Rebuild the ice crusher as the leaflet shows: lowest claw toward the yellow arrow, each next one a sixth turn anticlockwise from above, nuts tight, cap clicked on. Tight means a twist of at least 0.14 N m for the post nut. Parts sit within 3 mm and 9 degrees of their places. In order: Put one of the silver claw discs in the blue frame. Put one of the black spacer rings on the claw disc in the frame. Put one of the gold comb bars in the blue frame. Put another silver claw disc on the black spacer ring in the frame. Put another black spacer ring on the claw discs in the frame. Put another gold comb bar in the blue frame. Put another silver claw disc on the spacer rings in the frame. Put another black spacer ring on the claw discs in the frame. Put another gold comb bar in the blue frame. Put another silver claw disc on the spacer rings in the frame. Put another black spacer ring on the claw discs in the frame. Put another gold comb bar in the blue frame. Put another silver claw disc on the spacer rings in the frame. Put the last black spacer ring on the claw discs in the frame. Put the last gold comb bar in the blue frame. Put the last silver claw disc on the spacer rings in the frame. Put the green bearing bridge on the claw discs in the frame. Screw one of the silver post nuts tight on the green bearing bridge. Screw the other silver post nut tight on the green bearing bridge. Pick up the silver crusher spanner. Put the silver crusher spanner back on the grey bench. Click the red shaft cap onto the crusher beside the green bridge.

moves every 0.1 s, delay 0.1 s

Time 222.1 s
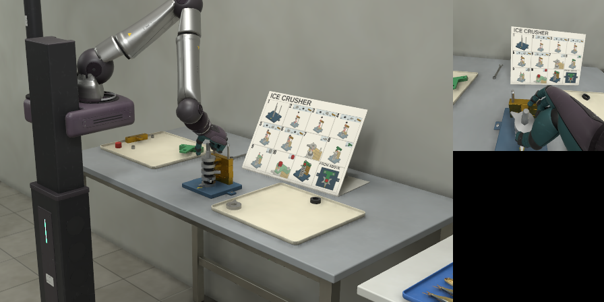C517 R488661799481587545591499541039t515509624i515583625m507543570r490541560l478541554e466542808

R537483486494515488500r500499505l500500503
R551505481490519483500m500500502r500499505l500500502
R556518479488521480500r500500502e514518508
R558524479486522480500r500500501e520527513
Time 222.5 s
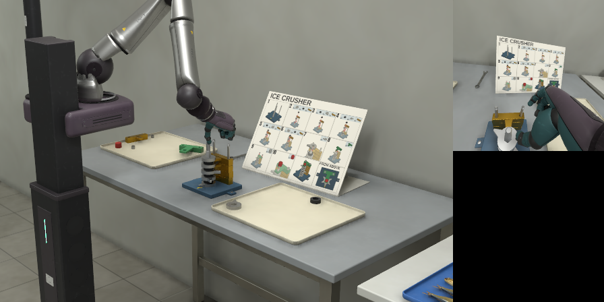C517 R502656794502592539596488525038t515510624i515583625m506543574r490540565l478540558e465541810

R558526478487522483500l501500501e522533515
R559526478490521489500
R561527477495519495500
R563527477501517502500
